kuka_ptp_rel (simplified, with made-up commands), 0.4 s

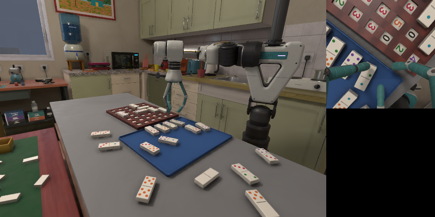R joints 77 96 -70 127 -88 91 38, 332 -383 68, 0 -1 -100, -99 11 0, 48, tips 0 -30 199, 26 15 199, -26 15 199. Torso joints 278. Base. Camera 1035 11 330, -80 -52 -30, -55 84 2

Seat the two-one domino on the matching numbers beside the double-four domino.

PTP_REL {A1 -2.25, A2 -3.96, A3 -0.89, A4 0.52, A5 -2.98, A6 -1.45, A7 3.08}
GRIP(47.5)
